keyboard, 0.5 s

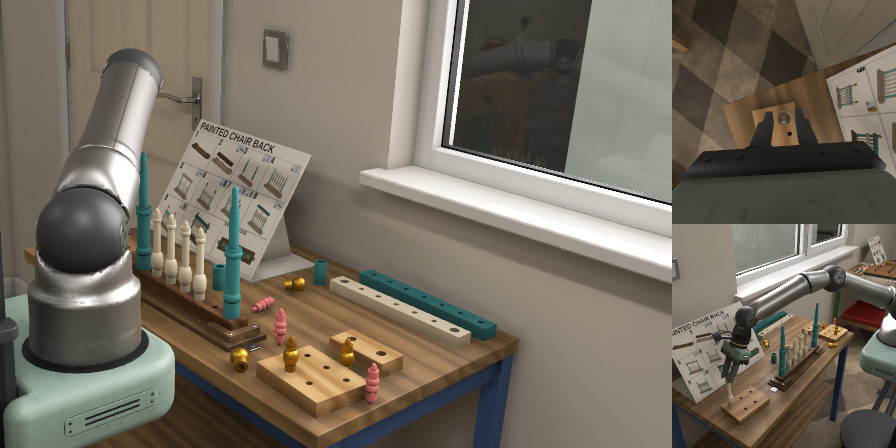R -478 494 1760, -21 91 36, 87 0 50, 30. Base. Camera 657, 2 31 95, 100 -7 0

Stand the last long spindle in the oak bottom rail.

> f10 s1 x30
